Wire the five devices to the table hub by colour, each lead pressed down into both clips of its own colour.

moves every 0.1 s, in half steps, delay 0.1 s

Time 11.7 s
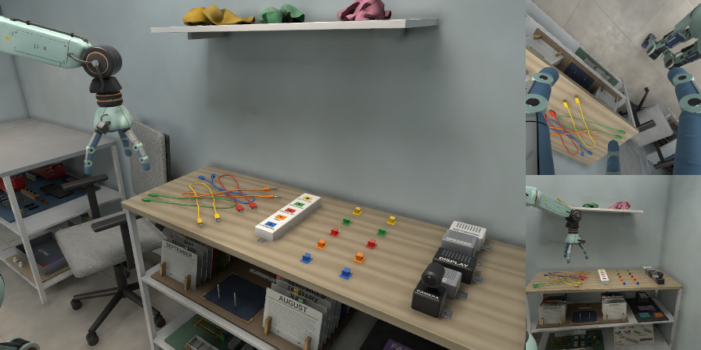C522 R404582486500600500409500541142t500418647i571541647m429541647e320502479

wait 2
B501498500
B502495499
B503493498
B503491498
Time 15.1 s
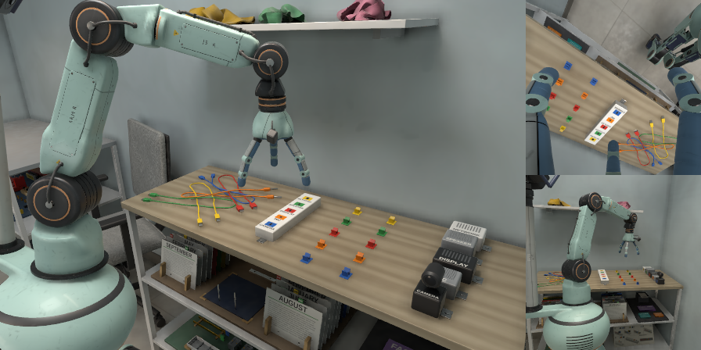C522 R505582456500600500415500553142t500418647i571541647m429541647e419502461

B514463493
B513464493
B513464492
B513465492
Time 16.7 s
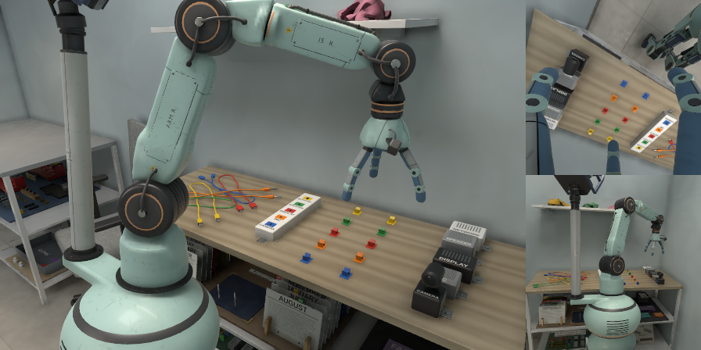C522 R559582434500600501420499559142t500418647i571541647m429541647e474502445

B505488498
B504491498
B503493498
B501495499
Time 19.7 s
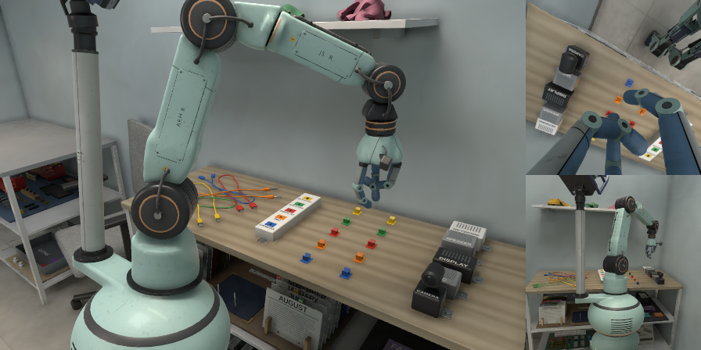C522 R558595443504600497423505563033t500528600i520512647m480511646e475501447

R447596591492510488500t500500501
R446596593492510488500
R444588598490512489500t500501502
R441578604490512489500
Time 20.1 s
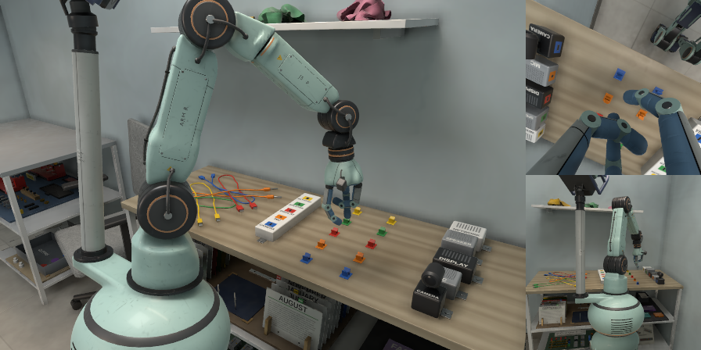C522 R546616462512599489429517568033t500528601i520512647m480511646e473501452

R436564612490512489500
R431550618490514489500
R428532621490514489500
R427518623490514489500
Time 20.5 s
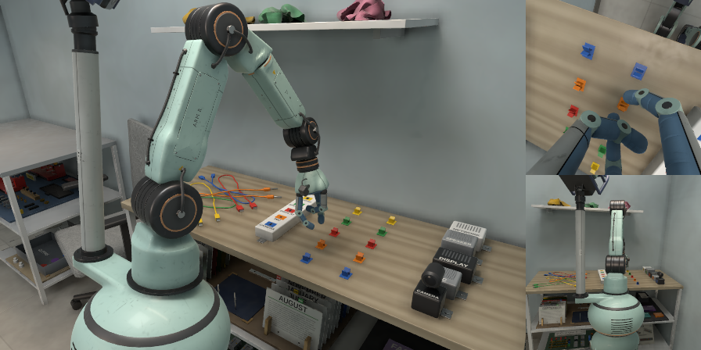C522 R532630485519596478437529572034t500529602i520512647m480511646e476505464

R428508625488514489500
R430502625488514491500
R428500625487514492500
R431498622487514492500
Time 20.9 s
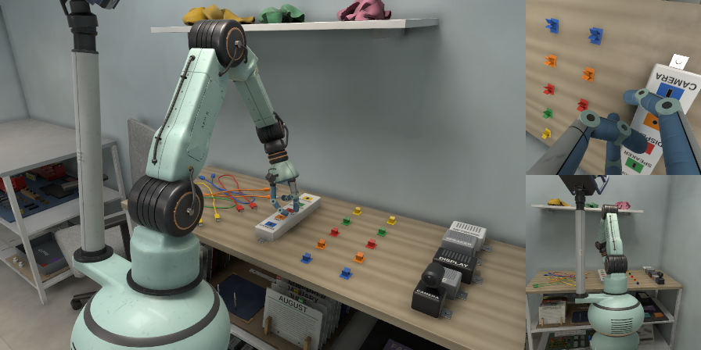C522 R516633512525591466447542574034t500529602i520512647m480511646e474512481

R429496623487512492500
R432492620489512493500
R433488617489512493500
R436486614489510493500
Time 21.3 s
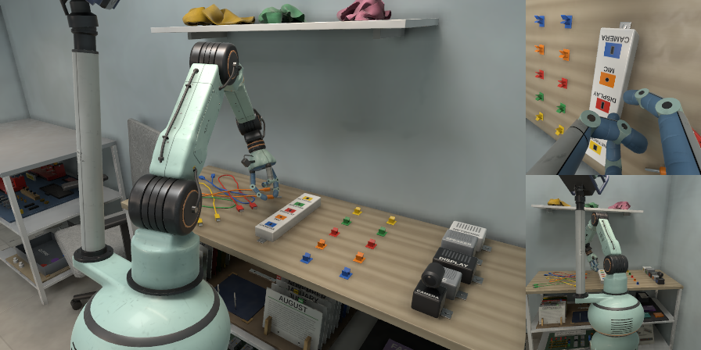C522 R501631539527585455457552573034t500529602i520512647m480511646e469526500

R436484614490510495500
R441484608490510495500
R448500593490508495500
R458522572492506496500
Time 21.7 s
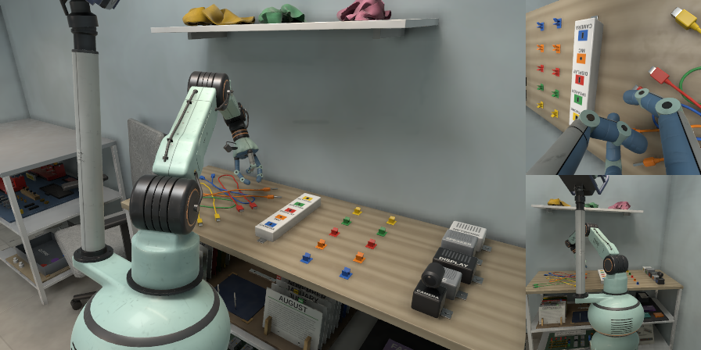C522 R486627563527580446465560572034t500529602i520512647m480511646e461547517

R476548540496504499500
R495566515497502499500
R506566498
R507558491
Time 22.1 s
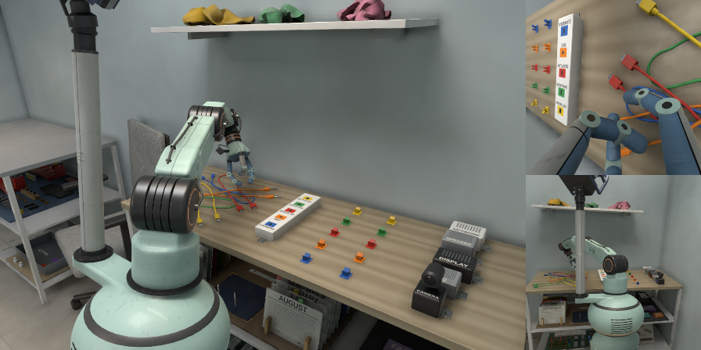C522 R480636574527577441469564570034t500529602i520512647m480511646e457570526

R504530492
R503510497
hold
hold
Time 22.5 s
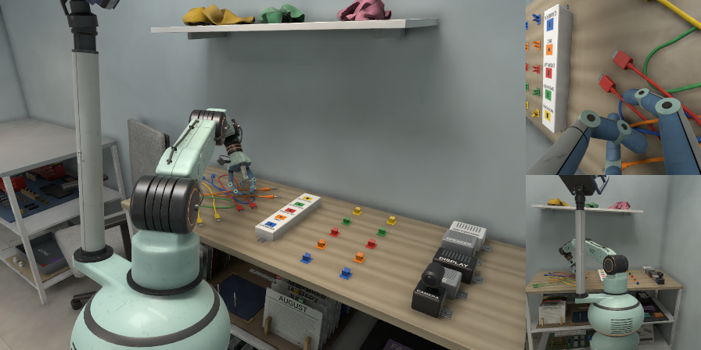C522 R481644572527576441469564570034t500529602i520512647m480511646e458572526

R507506489501502502500
R514512478
R515512478502502499500
R512512481502504499500
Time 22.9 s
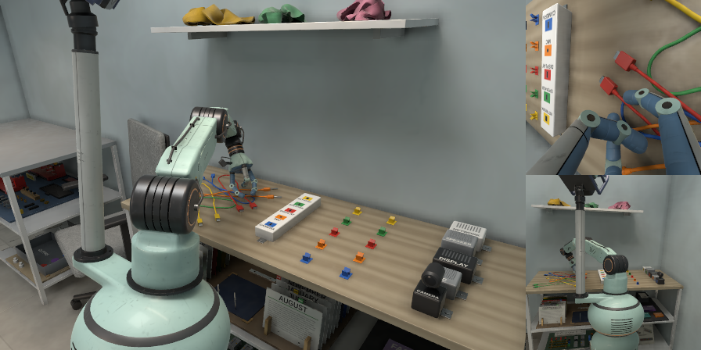C522 R482645570526577441469564570034t500529602i520512647m480511646e459569525

R507506489501502502500
hold
hold
R500500500
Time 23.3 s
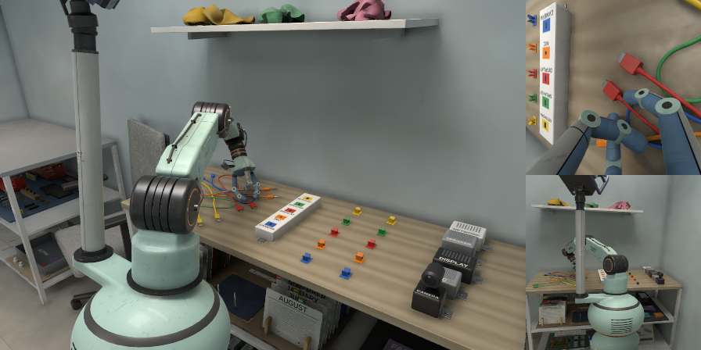C522 R484647567525577442470563571034t500529602i520512647m480511646e461566524

R501500497
R505498485
R512496473502500499500
R512504473
R510512480
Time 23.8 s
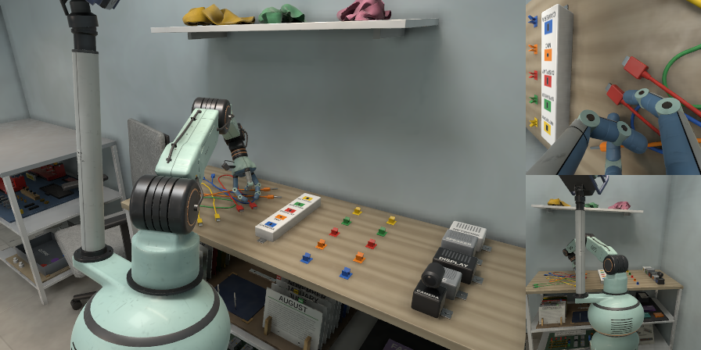C522 R485647564525578442470563571034t500529602i520512647m480511646e462561523

R506518487
R504518492
R501512496
hold
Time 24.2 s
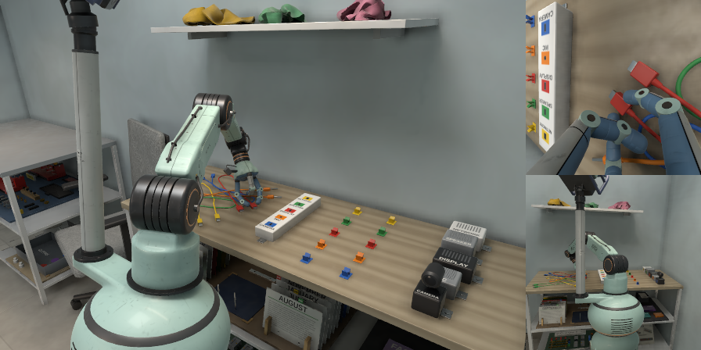C522 R487650561525578442470563572034t500529602i520512647m480511646e463559522

hold
hold
R501502502
hold
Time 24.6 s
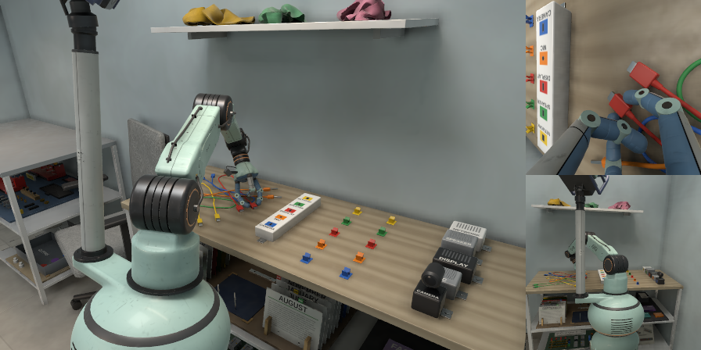C522 R487651561525578442470563572034t500529602i520512647m480511646e463560522

R500504500
R500506500
hold
hold
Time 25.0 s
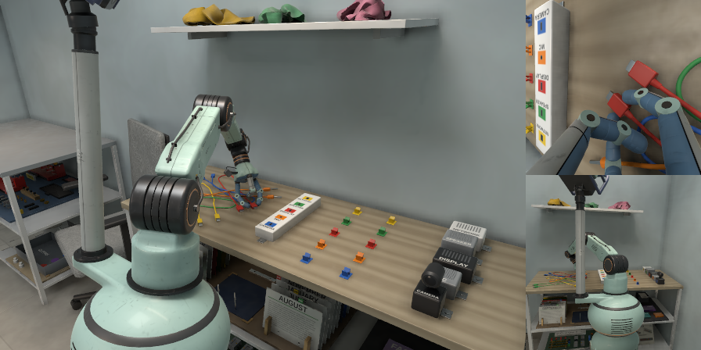C522 R487651561525578442470563572033t500529602i520510646m480511646e463560522

Ri500503501m500502501
Ri500505501m500503501
Ri490498501m509497501
Ri486495499m512495500
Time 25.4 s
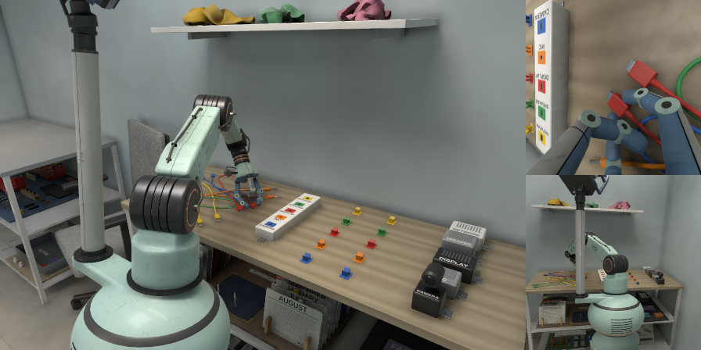C522 R487651561525578442470563572033t500529602i520510646m481511647e463560522

Rm512496500
Rm515495497
Ri490499497m517497496
hold
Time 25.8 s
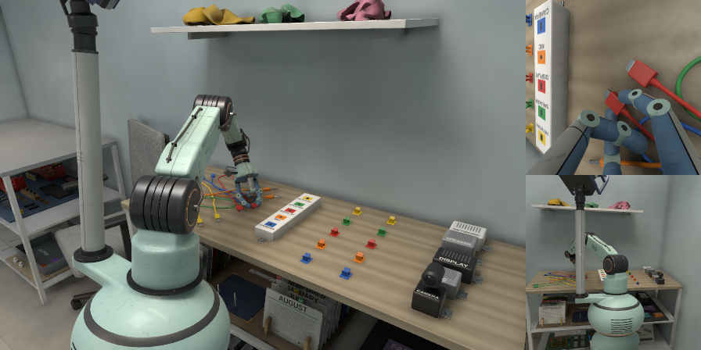C522 R487651561525578442470563572026t500529602i516506649m484505650e463560522

Ri488500496m515499495
R499504498501500502500
hold
hold
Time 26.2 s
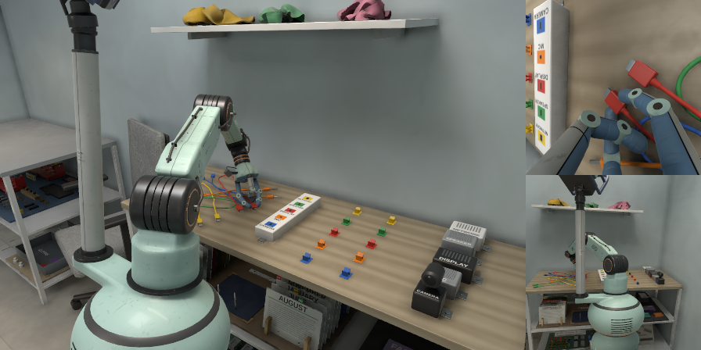C522 R487651561524578443469562572026t500529602i517506649m485504650e463560522

R500488500
R502474499
R500466500
R499468498
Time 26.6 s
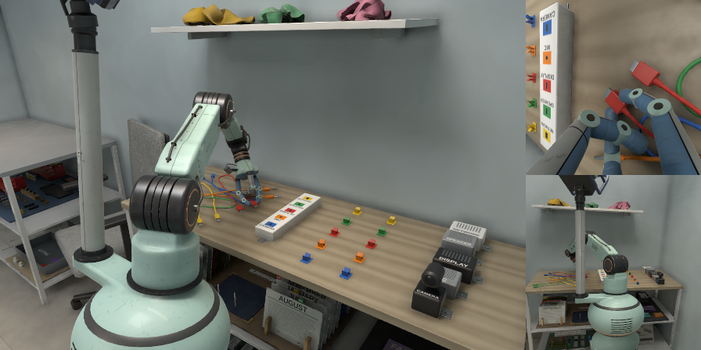C522 R487648561524578443469562572026t500529602i518507649m486505650e463558522

R500480500
R500494500
hold
hold
Ri482493490m513495492
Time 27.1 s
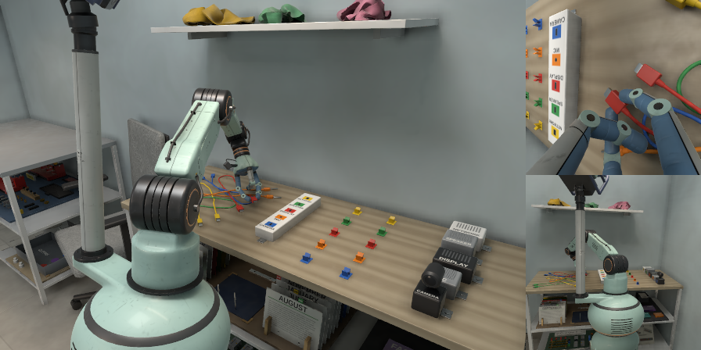C522 R487644561524578443469562572026t500529602i518507649m486505650e463555521

Ri481492489m514495492
Ri481493490
Ri484497493m516499493
Ri484499494
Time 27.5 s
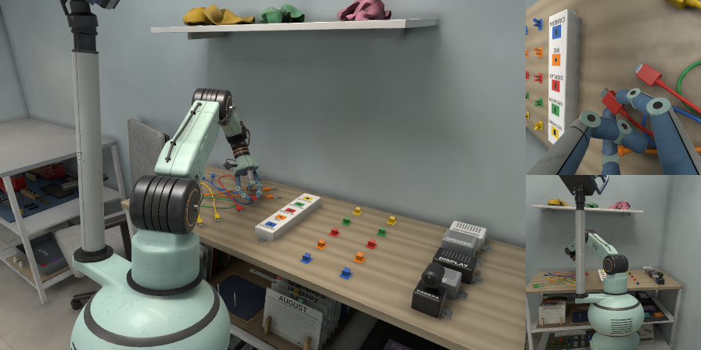C522 R487644561524578443469562572025t500529602i515503647m484502649e463556521

hold
hold
hold
hold
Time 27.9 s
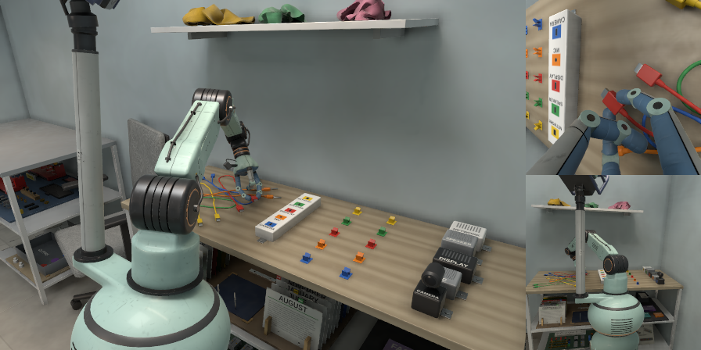C522 R487644561524578443469562572025t500529602i516504647m484502649e463556521

hold
R507476495500496500500
R518452485499492498500
R539446465499484498500
R560456449497474499500
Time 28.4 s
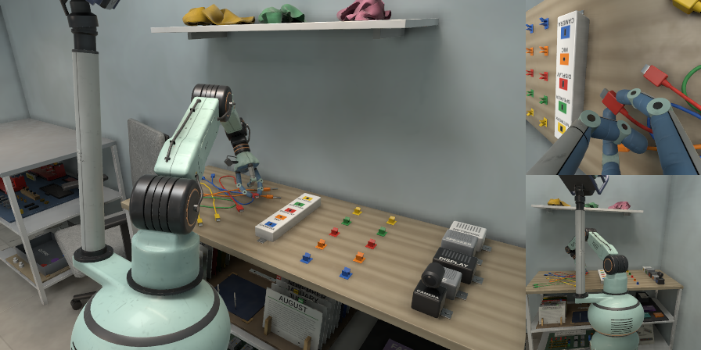C522 R489639559526578443468563571025t500529602i516504647m484503649e463551519

R575468437497468499500
R578478432497464499500
R581486429497462499500
R582494426497460499500
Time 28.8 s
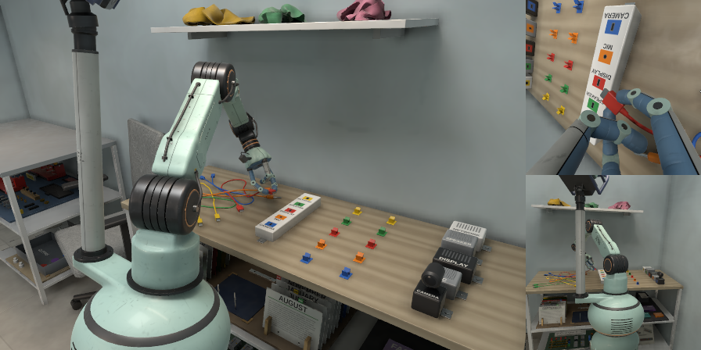C522 R504632546539577450453564561025t500529602i516504647m484503649e467535508

R583498428499464498500
R578502432499470498500
R572506439497478499500
R564508446499488498500
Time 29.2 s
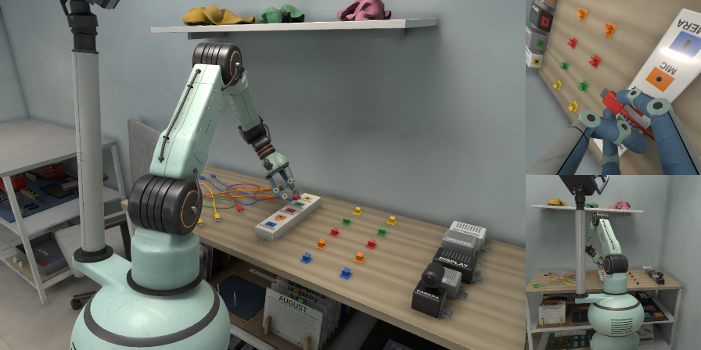C522 R523632531552576462439564546025t500529602i516504647m484503649e472523496

R561510451
R558512454500500500500
R551514459
R541514466
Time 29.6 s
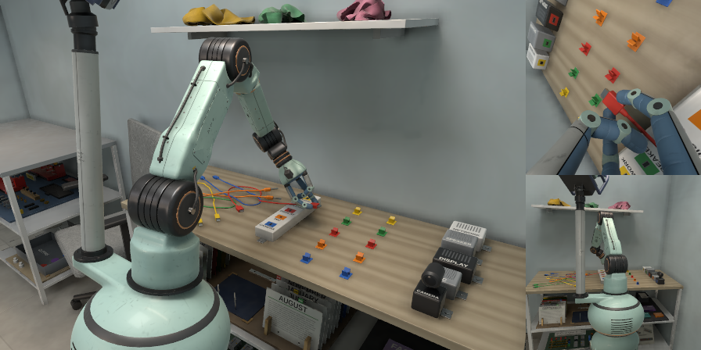C522 R536634520554576464437565542025t500529602i515504647m484503649e478521491

R523508481
hold
hold
hold
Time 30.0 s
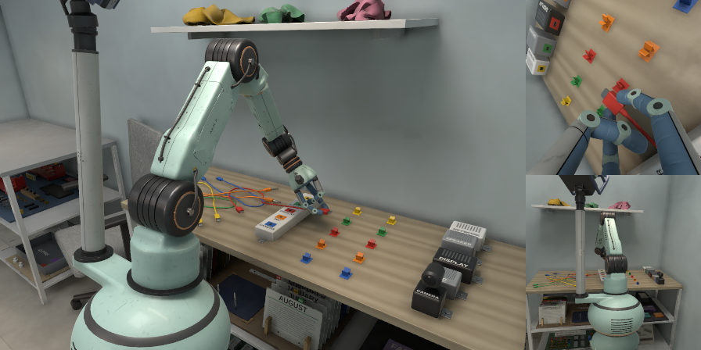C522 R542636515554576464437565542025t500529602i515504647m484503649e481522490

R519510489
R538522476
R549530466
R553534464499500498500
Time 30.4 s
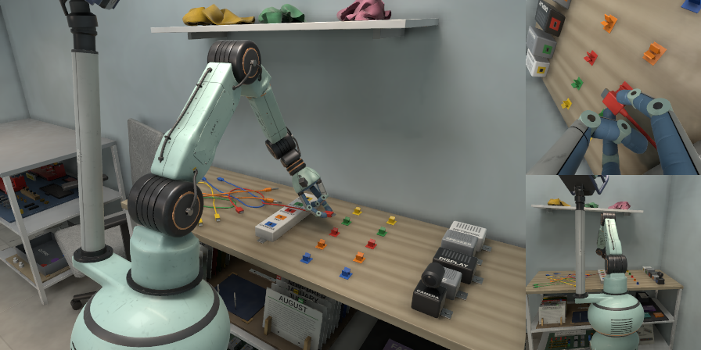C522 R546638513554576464437565542025t500529602i515504647m484503649e484523490

R548532468
R539530473
R528528482500500500500
R517528488
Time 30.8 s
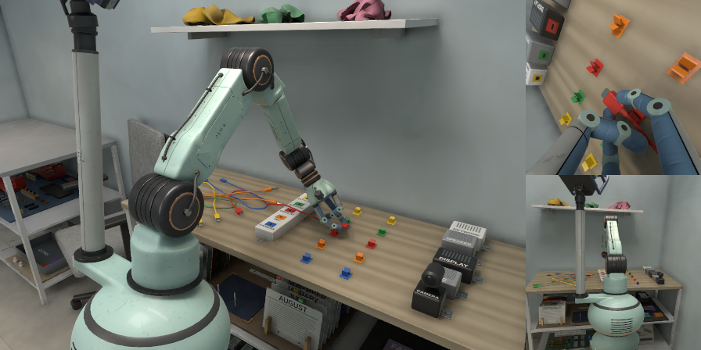C522 R556645506554576464437565542025t500529602i515504647m484503649e491528490

R507522495
R498516501
R495512504
R493512505
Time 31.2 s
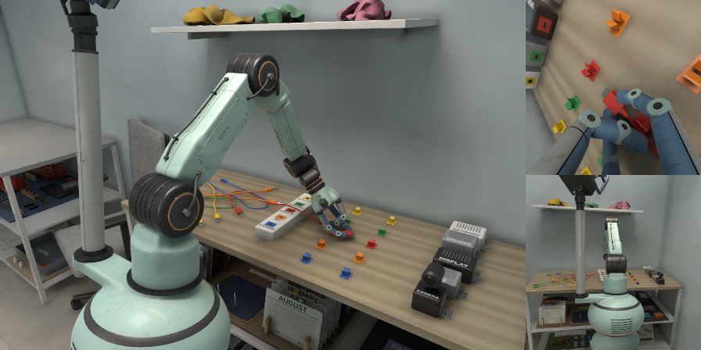C522 R558650505554576463437565542025t500529602i515504647m484503649e493531491

R493512505
R493510505
R495506504
hold
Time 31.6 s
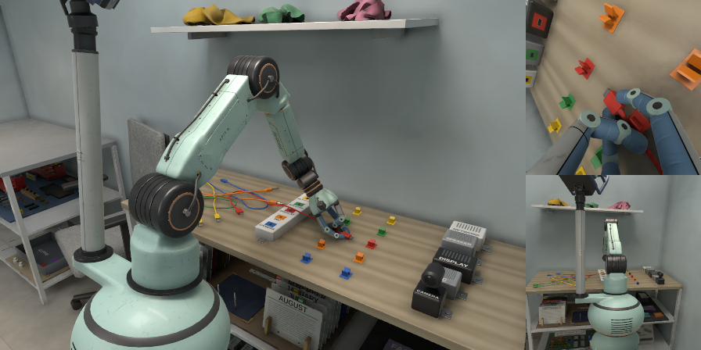C522 R557652506554576463437565542025t500529602i516503647m484501648e493532493

hold
hold
R510500492495498491500
R522496484489498487500
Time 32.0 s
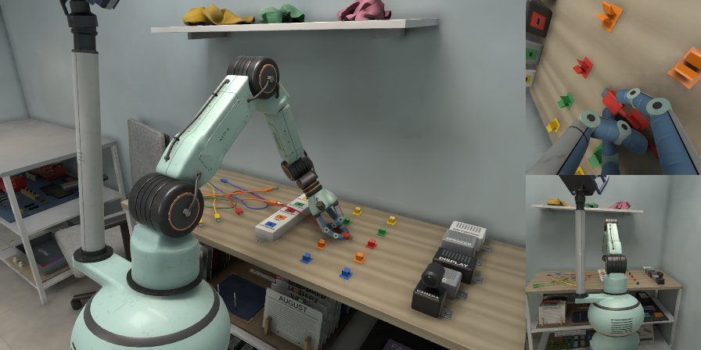C522 R557652506554576463437565542025t500529602i516503647m484502648e493532493

R532488476492498490500
R539482471t500499502
R540478469
R540478469
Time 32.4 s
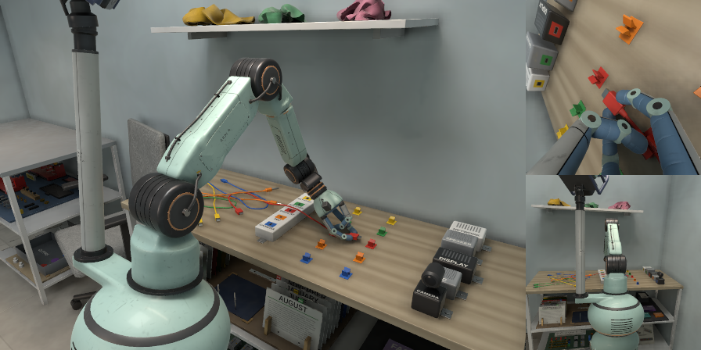C522 R563650501560570461441571538025t500529602i515504647m484502648e495533492

R547484464
R554490460
R555494457t500500499
R550498461
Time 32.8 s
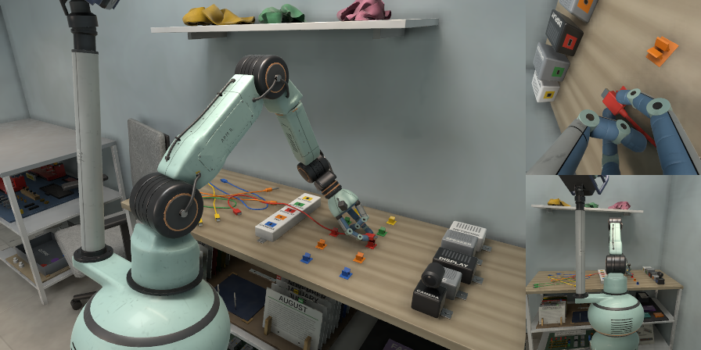C522 R574647493560570461441571538024t500528603i515504647m484502648e499531486

R539510471
R523520481
R510520492
R500516500
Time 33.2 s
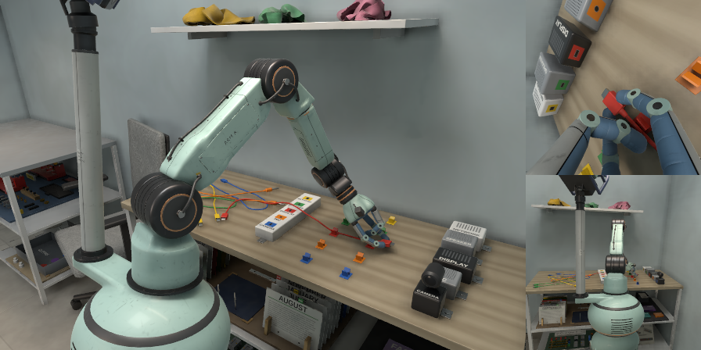C522 R582648487560570461441571538024t500528602i515504647m484502648e504534483

R495514504
R494512506
R492512507
R493512505
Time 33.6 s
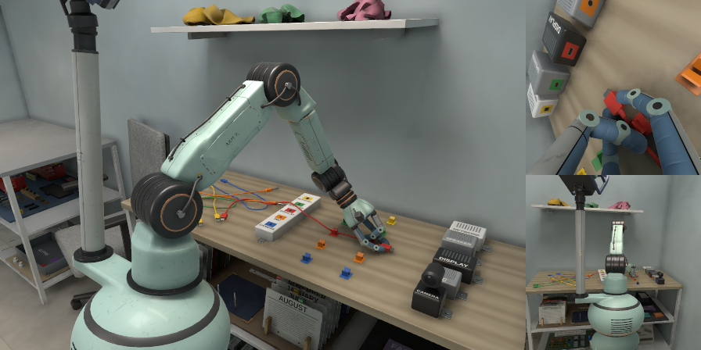C522 R582651487560570461442572538024t500528602i515504647m484502648e505536484

R494508502
R498504501
hold
hold
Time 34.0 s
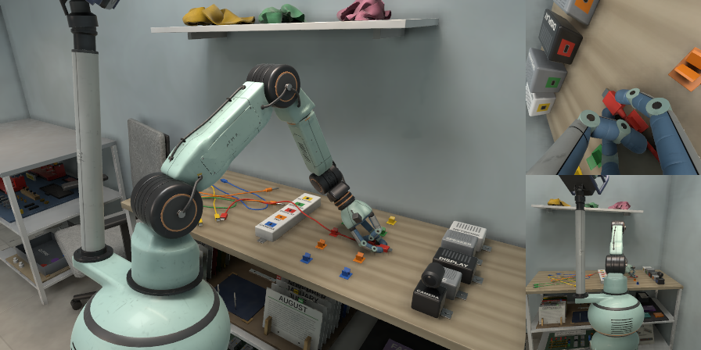C522 R581653488560570461442572538024t500528602i515503647m484501648e505537485

R512498492
R527494480
R540488469
R550484461503500501500t500498505
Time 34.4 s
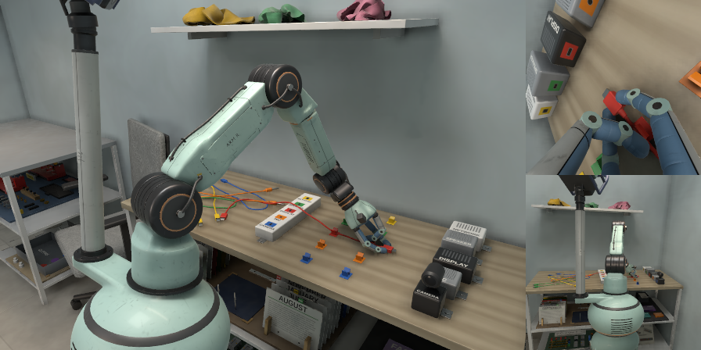C522 R584652485560570461441572538025t500529599i515503647m484502648e506537484

R555486457
R557486457t500500501
R550490461
R540492469
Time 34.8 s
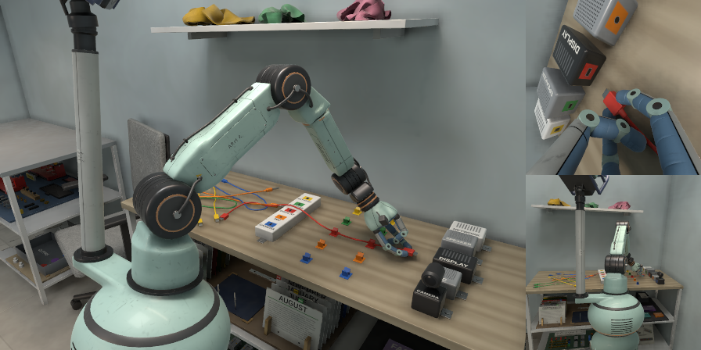C522 R596649476559571461441571539024t500528603i515504647m484502648e511536478

R522496484
hold
hold
R500498500
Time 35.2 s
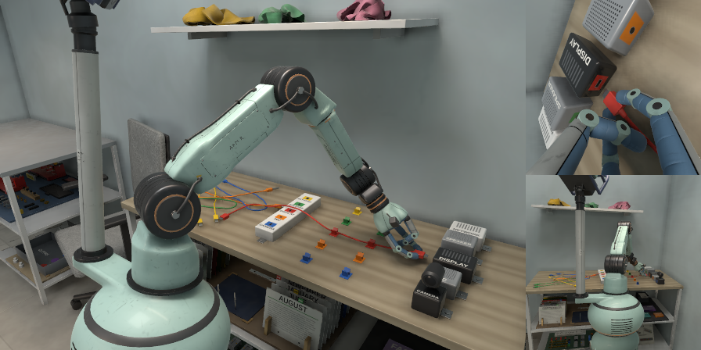C522 R600648473559571462441571539024t500528603i515504647m484502648e513537475

hold
R505500496503500501500
R509498495508500504500
R510498492508498506500
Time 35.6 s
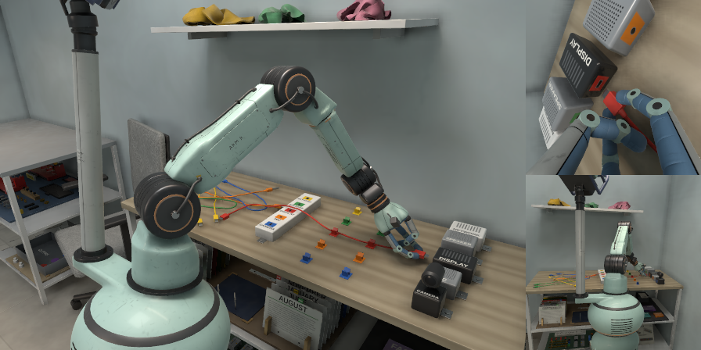C522 R600648473559572463440570540024t500528603i515504647m484502648e513537475

R508498493506498504500
R508500493505500502500
R510500492
R510502492
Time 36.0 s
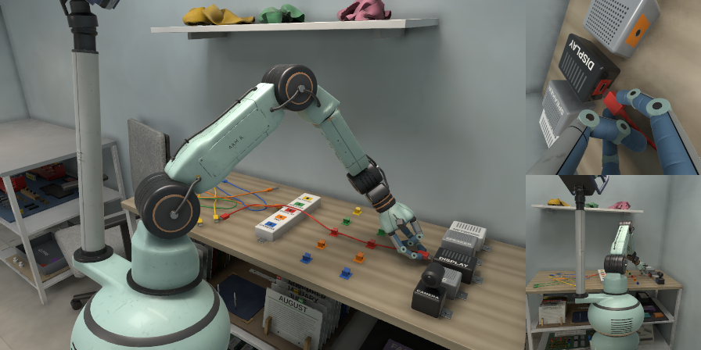C522 R602648471557575466438566543024t500528603i515504647m484502648e514536472

R508500493
R508500493
R509500495
R509500495
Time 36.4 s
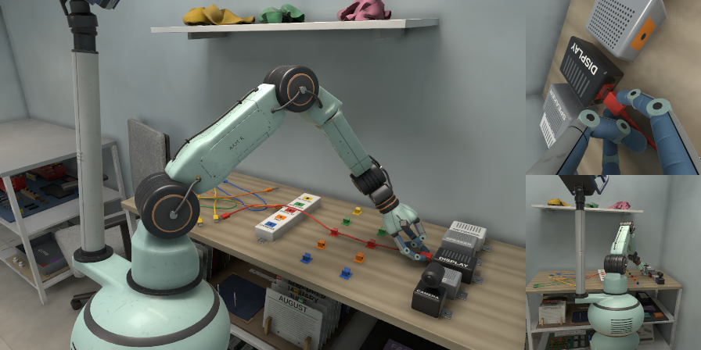C522 R604648470557575467438566543025t500528603i515505647m484503649e515536471

hold
hold
hold
R504500494503500497500
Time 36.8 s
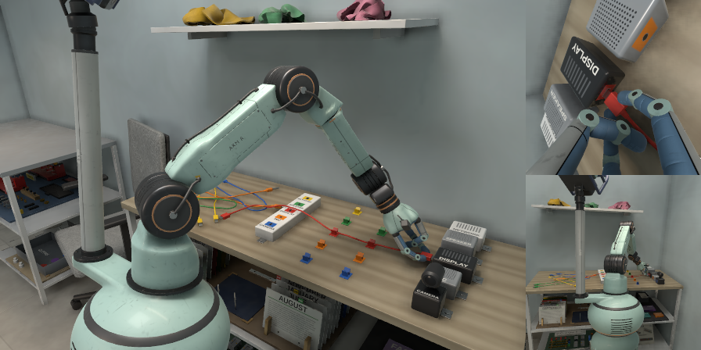C522 R604648470557575467438566543025t500528603i515506647m484504649e515537471

R504500494506500494500
R506500494508500493500
R506502494507500495500
R507500495496500501500
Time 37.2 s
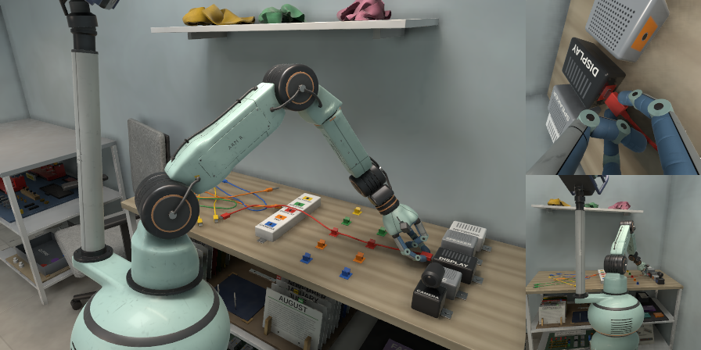C522 R604648470560574470441566546025t500528603i515507648m484505649e515535470

R508502497488500508500
R508502499485500512500
R508502497485500512500
R507502495493500505500
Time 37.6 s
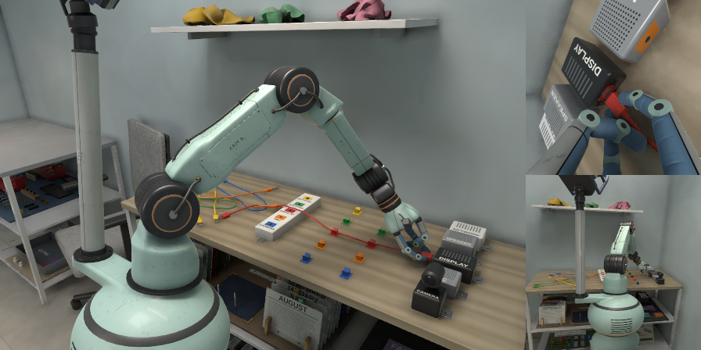C522 R605647470555576464436566541025t500528603i515507648m484505649e515537471

R506502494501500497500
R506502492506500494500
R507502491508500493500
hold
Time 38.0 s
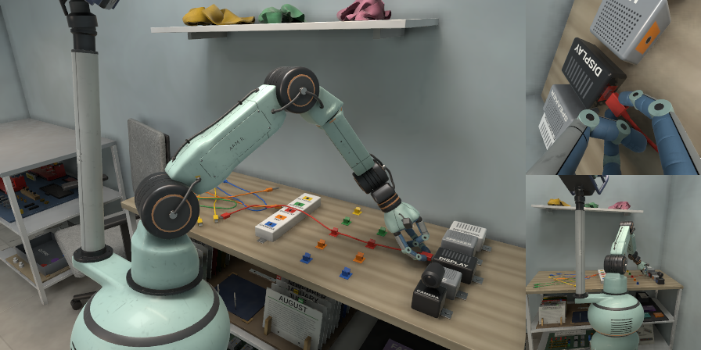C522 R605647470556575466437566541026t500528603i515508648m484506649e515537471

R506500494
hold
hold
Ri492496499m508499498
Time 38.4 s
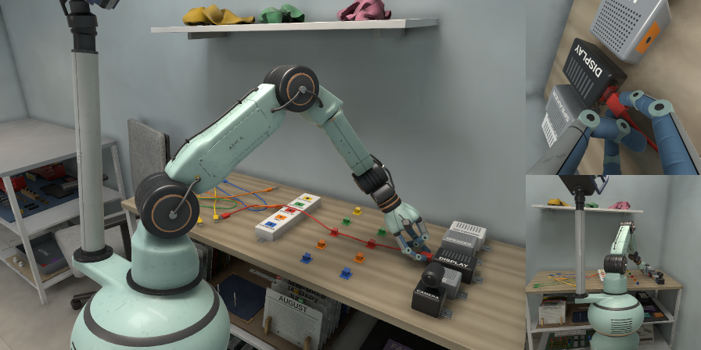C522 R605647470557575467438566542026t500528603i515508648m484506649e515536471

Ri482490489m519493489
hold
Ri482492489m518493490
Ri483497492m518497492
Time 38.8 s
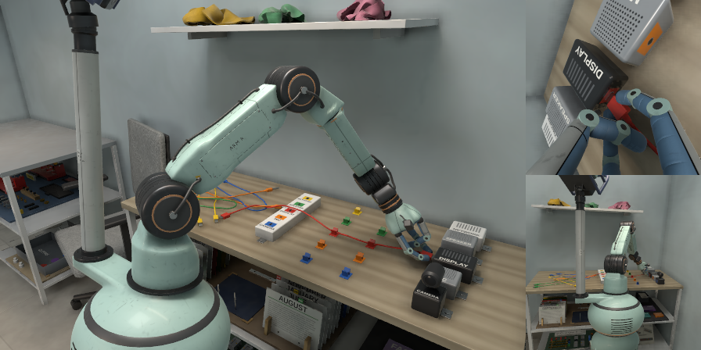C522 R606647469557575467438566542024t500528603i515503646m484503647e515536471

Ri483499493
Rm518497492
hold
hold
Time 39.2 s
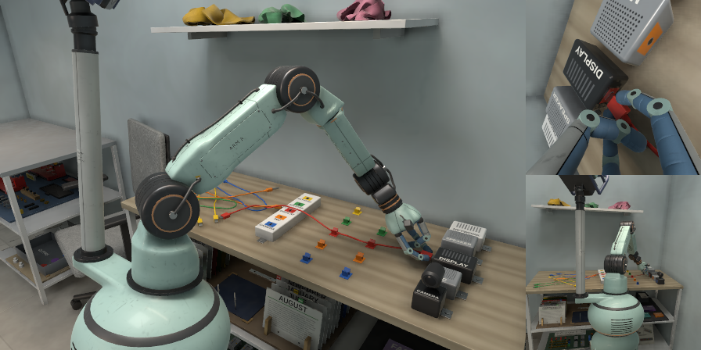C522 R606647469557575467438566542024t500528603i515504647m484503647e515536471

Ri485495493m516497494
Ri480492488m521495489
hold
Ri480494489
